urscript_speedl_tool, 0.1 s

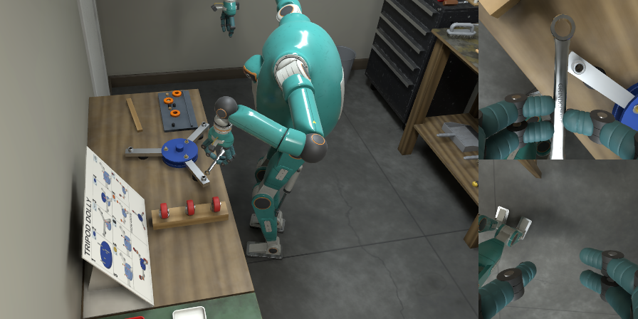R -2 976 2021, 0 100 0, -35 0 94, 40, tips 0 -29 145, 12 28 146, -12 28 146. L -25 1069 1213, -11 99 6, -90 -12 42, 6, tips 0 12 130, 12 -11 132, -12 -10 131. Base. Camera 1187, 3 66 75, 100 -5 0

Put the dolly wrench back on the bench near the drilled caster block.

speedl(in_tool([0.000, 0.000, 0.000, 0.00, 0.00, 0.00]), a=5) # right
rq_move(175) # right
set_thumb([0.000, 0.000, 0.000]) # right
set_index([0.000, 0.000, 0.000]) # right
set_middle([0.000, 0.000, 0.000]) # right
speedl(in_tool([-0.044, -0.227, -0.031, -0.01, -0.01, -0.14]), a=5) # left
rq_move(255) # left
set_thumb([0.000, 0.000, 0.000]) # left
set_index([0.000, 0.000, 0.000]) # left
set_middle([0.000, 0.000, 0.000]) # left
set_base([0.000, 0.000, 0.00])
